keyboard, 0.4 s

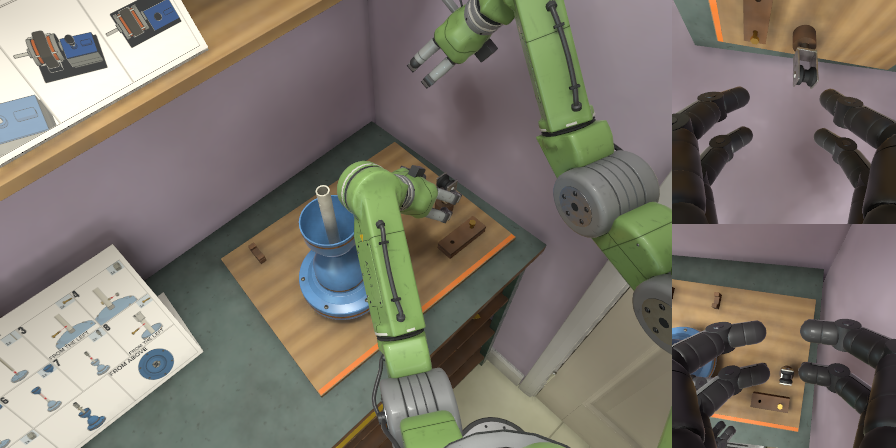R 100 545 705, -42 82 39, 68 0 73, 23, tips 18 -19 131, 18 19 131, -18 19 130, -18 -19 130. L 94 719 552, 45 73 51, -75 0 66, 54, tips 18 35 147, 18 -35 147, -18 -35 147, -18 35 147. Base. Camera 1786, -10 82 57, 99 12 0

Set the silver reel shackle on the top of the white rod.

R> x1 L> d30 f64 w69 k1 e1 j1
